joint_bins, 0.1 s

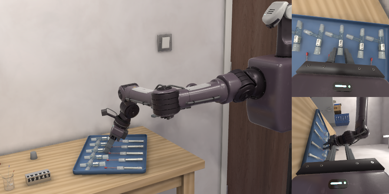R joints 65 -18 -70 40 -40 42 127, 447 370 150, -34 94 0, 0 0 100, 30. L joints 32 86 -37 93 -71 -31 -29, 459 604 19, 25 43 -87, 87 -50 0, 26. Torso joints 640. Camera -916 1176 633, 84 -47 -25, -50 -87 -3

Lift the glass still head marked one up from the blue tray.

128 128 128 128 128 128 128 70 128 128 128 128 128 128 128 0 128
